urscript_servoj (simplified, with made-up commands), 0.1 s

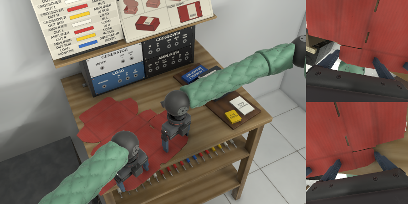R joints 83 45 -94 115 82 -82 71, 685 -143 14, 0 3 -100, -2 -100 -3, 101. L joints 92 38 -105 113 86 -74 75, 684 76 13, 0 -5 -100, -1 -100 5, 101. Torso joints 567. Base. Camera 211 363 968, 52 -45 -73, -69 -72 -6
right: servoj([1.4552, 0.7933, -1.6447, 2.0057, 1.4330, -1.4360, 1.2405])
right: rq_move(21)
left: servoj([1.6033, 0.6636, -1.8261, 1.9785, 1.5054, -1.2986, 1.3090])
left: rq_move(21)
set_torso([0.567])
set_base([0.000, 0.000, 0.0000])

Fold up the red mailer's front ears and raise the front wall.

right: servoj([1.4381, 0.8314, -1.6021, 2.0205, 1.4693, -1.3683, 1.1993])
right: rq_move(23)
left: servoj([1.5913, 0.7024, -1.7894, 1.9963, 1.5296, -1.2491, 1.2816])
left: rq_move(23)
set_base([0.000, 0.000, 0.0003])
